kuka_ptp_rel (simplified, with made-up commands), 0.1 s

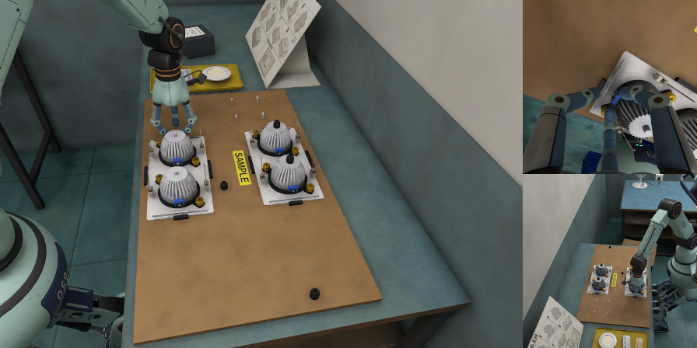R joints -46 24 109 -12 41 147, 303 332 58, 0 -1 -100, -4 -100 1, 33, tips 0 -25 147, 21 12 146, -21 12 147. Torso joints 206. Base. Camera 332 -469 637, 18 70 -69, 98 -21 4

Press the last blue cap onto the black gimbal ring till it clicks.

PTP_REL {A1 0.00, A2 -0.04, A3 0.05, A4 0.00, A5 -0.02, A6 0.01}
GRIP(33.3)
